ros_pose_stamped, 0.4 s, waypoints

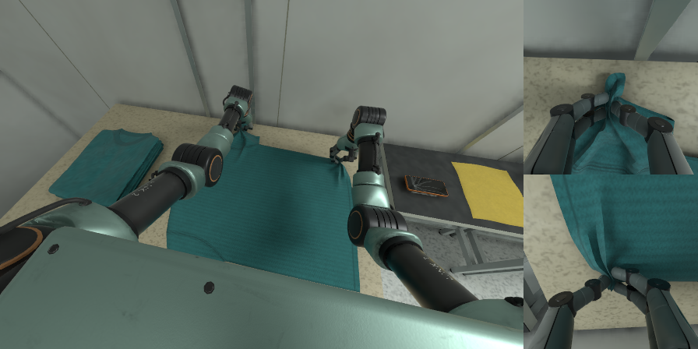R 637 -205 41, 11 1 -99, 0 100 1, 1, tips 0 -9 143, 12 9 145, -12 10 145. L 740 236 32, 33 16 -93, 3 -99 -16, 1, tips 0 7 142, 12 -11 145, -12 -11 145. Base. Head 12 57. Camera 124 14 648, 53 11 -84, 20 -98 0
right_pose: {position: {x: 0.6368, y: -0.2048, z: 0.0409}, orientation: {x: 0.001, y: 0.998, z: 0.007, w: 0.055}}
right_gripper: {position: 0.0014}
right_thumb: {thumb_x: 0.0000, thumb_y: -0.0089, thumb_z: 0.1428}
right_index: {index_x: 0.0115, index_y: 0.0088, index_z: 0.1446}
right_middle: {middle_x: -0.0115, middle_y: 0.0102, middle_z: 0.1447}
left_pose: {position: {x: 0.7395, y: 0.2363, z: 0.0318}, orientation: {x: -0.983, y: 0.000, z: -0.165, w: 0.083}}
left_gripper: {position: 0.0011}
left_thumb: {thumb_x: 0.0000, thumb_y: 0.0074, thumb_z: 0.1419}
left_index: {index_x: 0.0115, index_y: -0.0107, index_z: 0.1453}
left_middle: {middle_x: -0.0115, middle_y: -0.0108, middle_z: 0.1447}
base: {forward: 0.0000, left: 0.0000, turn_left: 0.000}
head: {pan: 0.202, tilt: 1.001}

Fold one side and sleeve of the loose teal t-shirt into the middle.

right_pose: {position: {x: 0.6256, y: -0.2054, z: 0.0526}, orientation: {x: 0.002, y: 0.996, z: 0.013, w: 0.085}}
right_gripper: {position: 0.0000}
right_thumb: {thumb_x: 0.0000, thumb_y: 0.0139, thumb_z: 0.1296}
right_index: {index_x: 0.0115, index_y: -0.0092, index_z: 0.1355}
right_middle: {middle_x: -0.0115, middle_y: -0.0088, middle_z: 0.1355}
left_pose: {position: {x: 0.7239, y: 0.2362, z: 0.0664}, orientation: {x: -0.977, y: 0.001, z: -0.202, w: 0.072}}
left_gripper: {position: 0.0000}
left_thumb: {thumb_x: 0.0000, thumb_y: -0.0133, thumb_z: 0.1299}
left_index: {index_x: 0.0115, index_y: 0.0092, index_z: 0.1353}
left_middle: {middle_x: -0.0115, middle_y: 0.0083, middle_z: 0.1355}
base: {forward: 0.0000, left: -0.0001, turn_left: 0.000}
